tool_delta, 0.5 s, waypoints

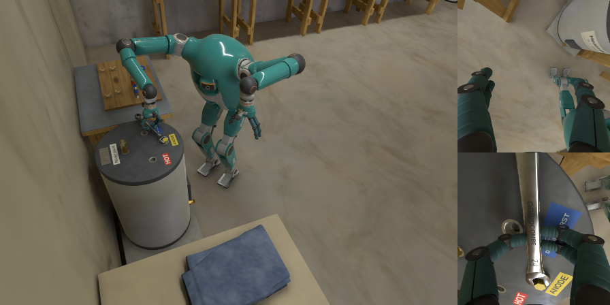R -392 1188 1292, -11 99 -8, 73 14 67, 18, tips 0 -19 131, 12 17 131, -12 17 130. L 102 972 1070, 0 100 0, -83 0 56, 126, tips 0 75 145, 12 -74 147, -12 -74 147. Base. Camera 2001, 2 73 69, 100 -3 0

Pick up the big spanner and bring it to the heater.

R500509497500501507485t500514489i500491496m500488493 L500500500 B500500500
